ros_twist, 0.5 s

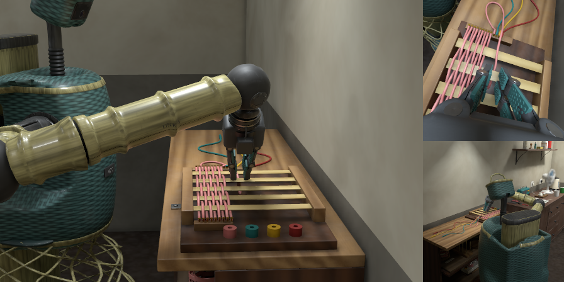R 658 -254 79, -18 50 -85, 94 35 1, 16. Base. Camera 925 -1334 432, -28 92 -26, 96 29 0

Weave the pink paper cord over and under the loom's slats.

twist: {linear: {x: 0.004, y: -0.012, z: -0.031}, angular: {x: -0.01, y: 0.00, z: 0.00}}
gripper: {position: 0.016}
cmd_vel: {linear: {x: 0.000, y: 0.000}, angular: {z: 0.000}}
